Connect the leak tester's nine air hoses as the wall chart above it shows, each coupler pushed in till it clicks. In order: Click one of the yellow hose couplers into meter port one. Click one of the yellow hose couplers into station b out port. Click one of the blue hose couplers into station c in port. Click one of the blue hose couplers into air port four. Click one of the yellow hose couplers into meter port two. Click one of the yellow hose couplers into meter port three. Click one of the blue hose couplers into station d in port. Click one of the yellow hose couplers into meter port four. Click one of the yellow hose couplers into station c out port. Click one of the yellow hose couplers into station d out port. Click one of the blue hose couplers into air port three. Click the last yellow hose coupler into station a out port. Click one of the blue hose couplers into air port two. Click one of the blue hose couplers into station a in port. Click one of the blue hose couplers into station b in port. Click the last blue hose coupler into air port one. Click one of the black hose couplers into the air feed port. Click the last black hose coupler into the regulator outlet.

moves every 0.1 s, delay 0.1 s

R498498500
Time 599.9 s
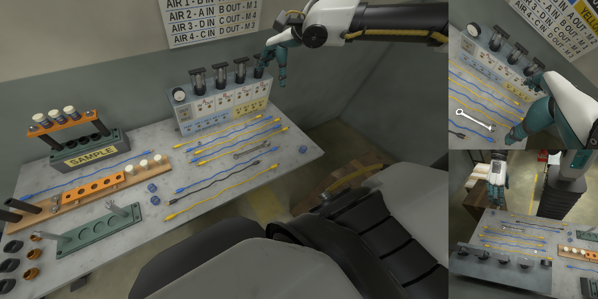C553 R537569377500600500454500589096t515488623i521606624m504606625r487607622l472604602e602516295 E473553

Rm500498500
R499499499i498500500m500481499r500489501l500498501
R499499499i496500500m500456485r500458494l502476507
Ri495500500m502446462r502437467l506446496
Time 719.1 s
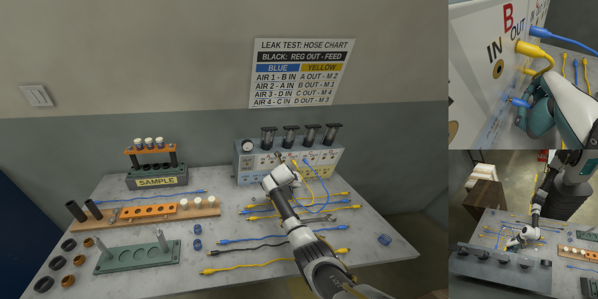C534 R580654406491587549598500518003t517534607i518557610m507545562r490544556l478542551e560621297 E478533

R493496515
R493497513
R494496511
R494497511
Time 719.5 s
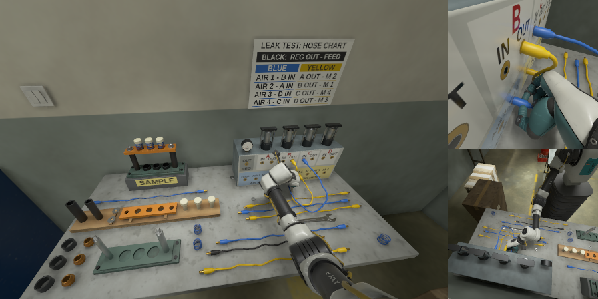C534 R579654408492587549599500517003t517535606i518558610m507545562r490544556l478542551e558620300 E478533

hold
hold
R496497506
R498498502
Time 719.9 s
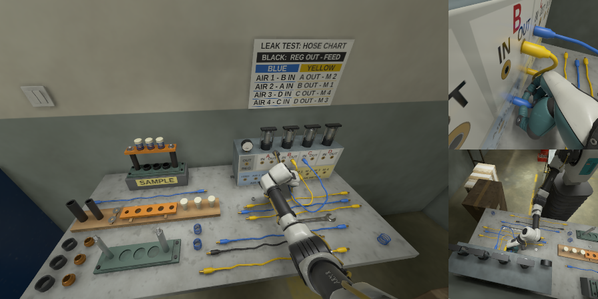C534 R579654408492587549599500517002t516535606i518559610m507545562r490544556l478542551e558620300 E478533

R500498498
R501499495
hold
R500499496
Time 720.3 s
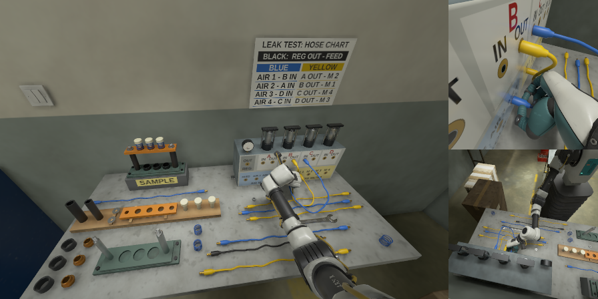C534 R580654405491586550598500518003t519534606i518558610m507545562r490544556l478542551e561621296 E478533

R500498497
hold
hold
Rt502521486i507472479m500499501r500499501l501499501
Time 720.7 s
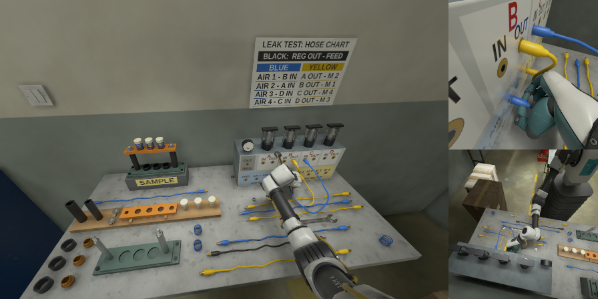C534 R580654405491586550598500518003t519534606i518558610m507545562r490544556l478542551e561621296 E478533

Rt500512493i504484489m500499505r500498503l500500503
Rt498499499i500501497m500499507r500499505l501498506
Rt498493501i499508498m500498508r500498505l500498505
Rt498493501i499509497m499499507r500499503l500499503
Rt498494501i499508499m499500505r500500502l500500502
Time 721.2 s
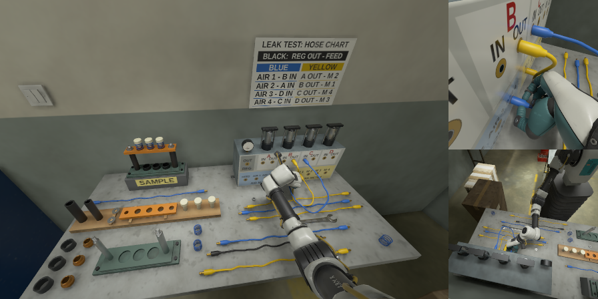C534 R580654405491587549598500518006t518531607i518561608m507543569r490541561l479540556e561621295 E478533

Rt500499499i500505499r500500502
Rl500500502
Ri500501500r500500502
Rr500500502l500499501
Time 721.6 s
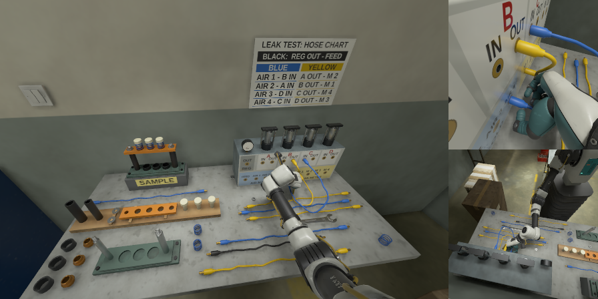C534 R580654405491586549598500518015t517527607i517569607m506543574r490541563l478540558e561621296 E478533

Ri500499501
Rr500499501
Ri500498501l501500501
R499498499i500498500
R499496498i500498500
R497492496i500498500
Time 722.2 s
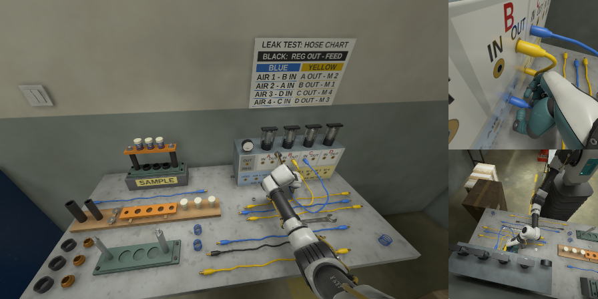C534 R580654405491586549598500518013t517527606i517567608m506543574r490540566l479539560e561621296 E478533

R494486492
R489480487t499496500i499503500
R487473481i499504500
R486466477i499504499
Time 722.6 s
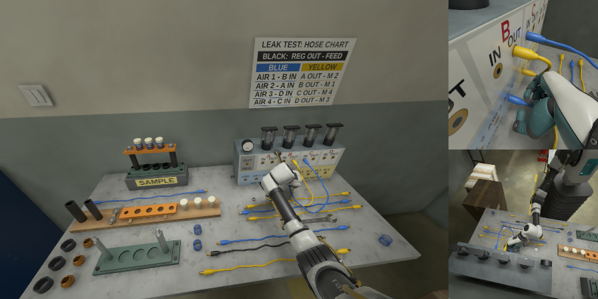C534 R577649401491586549598500518016t517525606i517568608m506543574r490540566l479539560e562622294 E478533

R492459478t500499500i499503499
R497452481
R500446488
R500444493
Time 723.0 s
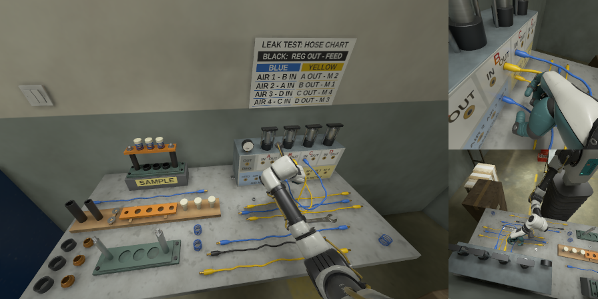C534 R575633393490586549598500519019t517524606i517571607m506543574r490540566l479539560e567623291 E478533

R500453497
R499468498i500499500
R499484499
hold
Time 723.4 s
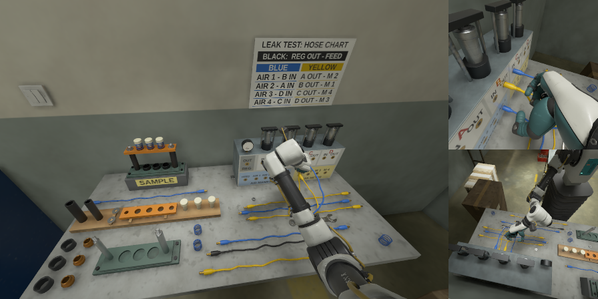C534 R575616393490586549598500518019t517524606i517571607m506543574r490540566l479539560e569618296 E478533

hold
hold
B500498499
R499498499 B501491495
B502482490
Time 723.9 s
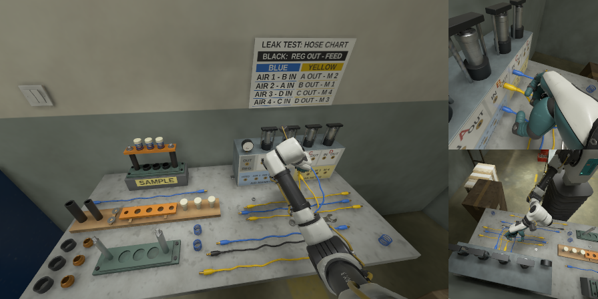C534 R575616393491587549598500518019t517523606i517571607m506543574r490540566l479539560e570617297 E478533

B502474485
B502467481
B503459477
B503454473
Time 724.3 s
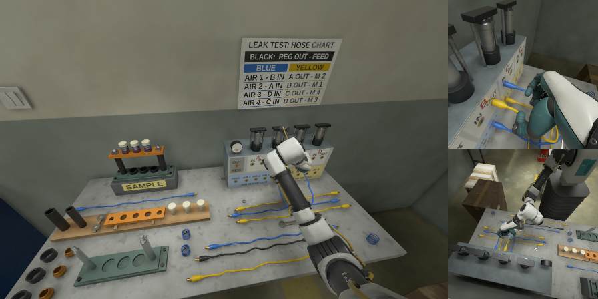C534 R576616393491587549598500518019t517523606i517571607m506543574r490540566l479539560e571617297 E478533

B503451471
B503449470
B503448470
B503449471
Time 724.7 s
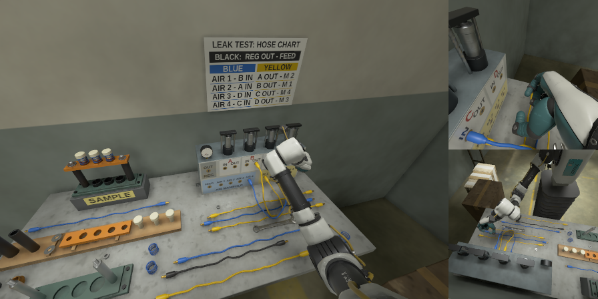C534 R575616393491587549598500518019t517523606i517571607m506543574r490540566l479539560e570617297 E478533

B503451472
B503454474
B502461477
B502468481
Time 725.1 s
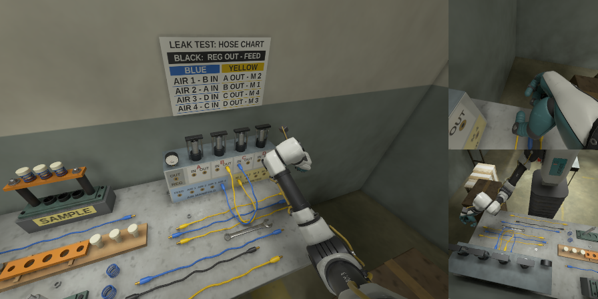C534 R574616392490587549598500518019t517523606i517571607m506543574r490540566l479539560e569617297 E478533

B502475485
B501483490
B501492495
hold
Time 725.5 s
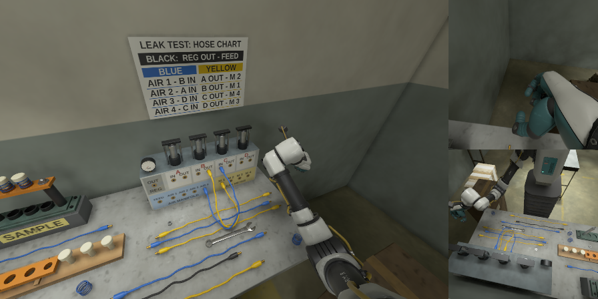C534 R574616392490586549598500518019t517523606i517571607m506543574r490540566l479539560e567617296 E478533

hold
hold
hold
hold
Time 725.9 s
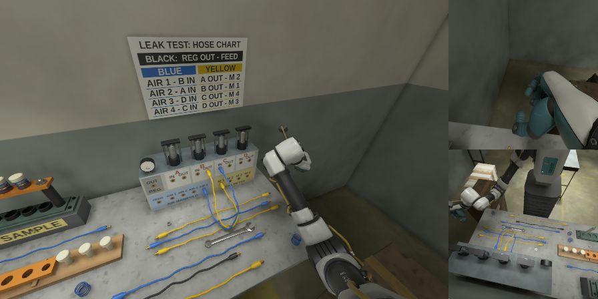C534 R574616393491586549598500518019t517523606i517571607m506543574r490540566l479539560e569617297 E478533

hold
hold
hold
hold
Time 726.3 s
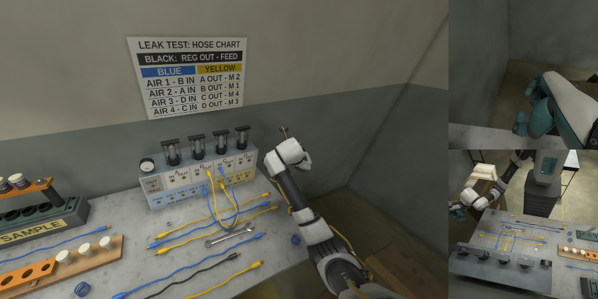C534 R575616393491587549598500518019t517523606i517571607m506543574r490540566l479539560e569617297 E478533

hold
R498500498498497499500
R495503498496492498500
R491506497492486497500
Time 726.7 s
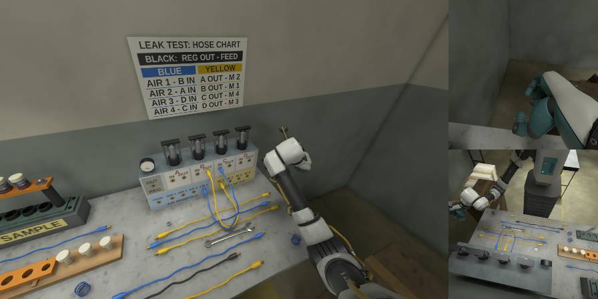C534 R574616393490587548598500520019t517523606i517571607m506543574r490540566l479539560e569617297 E478533

R488509497489481496500
R486511496488478494500
R485512496487476494500
R484512496487476493500
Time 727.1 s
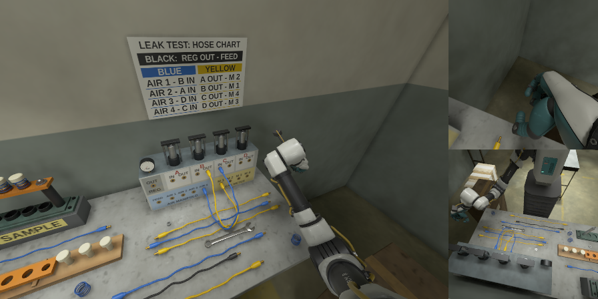C534 R570621391486593533590499543019t517523606i517571607m506543574r490540566l479539560e570617296 E478533

R483511497488476491500
R482512496489475490500
R482512496489475489500
R482511496490475488500
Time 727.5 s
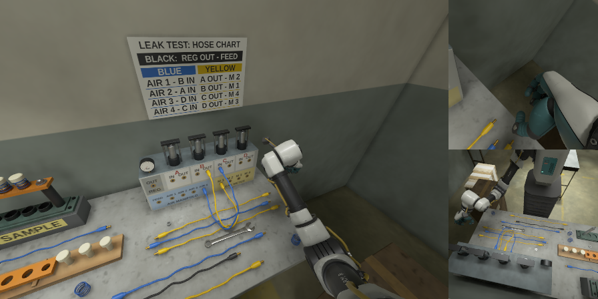C534 R564627389490599512571499571019t517523606i517571607m506543574r490540566l479539560e567618297 E478533

R482511496492475487500
R483511496493476487500
R483512496494476487500
R482512496495475486500
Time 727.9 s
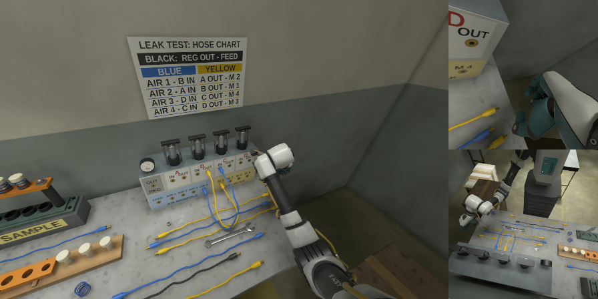C534 R558632387506600498542499591019t517523606i517571607m506543574r490540566l479539560e560621296 E478533

R482513495497475485500
R482512495498475484500
R482512495499475484500
R483514495501475484500
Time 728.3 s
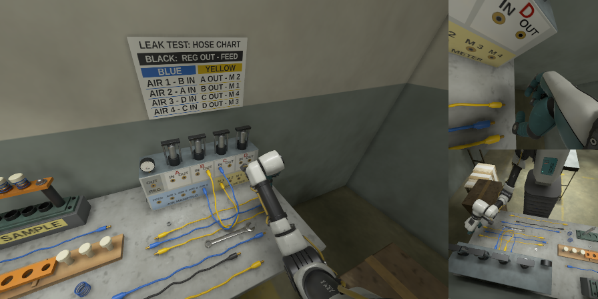C534 R552637386527596498509499600019t517523606i517571607m506543574r490540566l479539560e553625293 E478533

R485515495502475485500
R487516496503477487500
R488516496503480488500
R489514496502486491500
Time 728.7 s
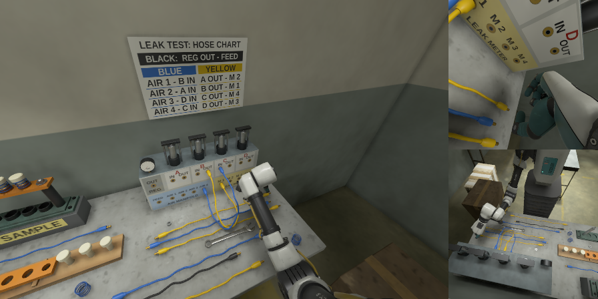C534 R546644385545588513474499597019t517523606i517571607m506543574r490540566l479539560e548630286 E478533

R491510497502491495500
R495505498501496498500
hold
hold
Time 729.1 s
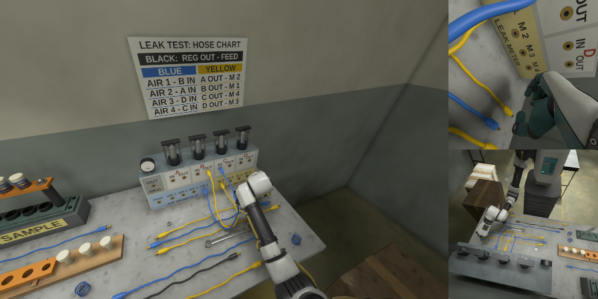C534 R543649385550584522460500592019t517523606i517571607m506543574r490540566l479539560e547633281 E478533

hold
R502503502502500497500
R506509505503500493500
R511518508505500488500
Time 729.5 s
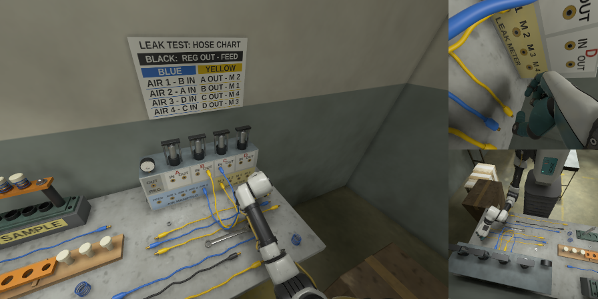C534 R544650386552582523460500592019t517523606i517571607m506543574r490540566l479539560e546633281 E478533

R514521510506500485500
R514524509506500486500
R513521508505500490500
R508515505503500494500
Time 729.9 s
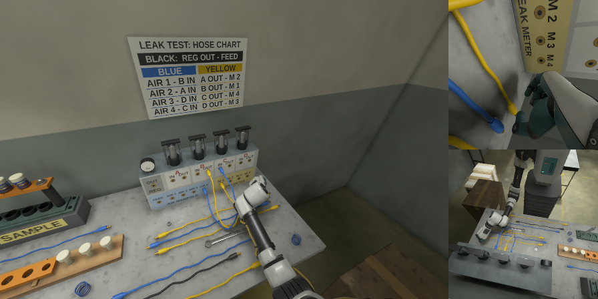C534 R550659390566570528460500592019t517523606i517571607m506543574r490540566l479539560e545634279 E478533

R504508502
R500504501
R499502501
R499502501
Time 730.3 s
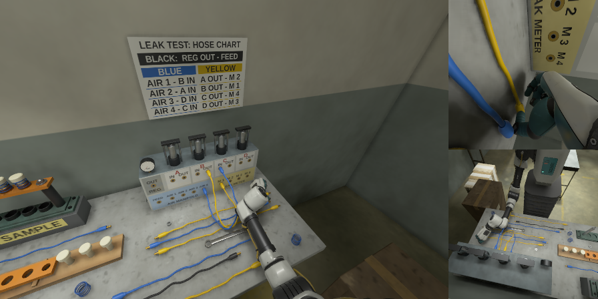C534 R552662392569567529460500592019t517523606i517571607m506543574r490540566l479539560e545634279 E478533

R499503500
hold
hold
hold
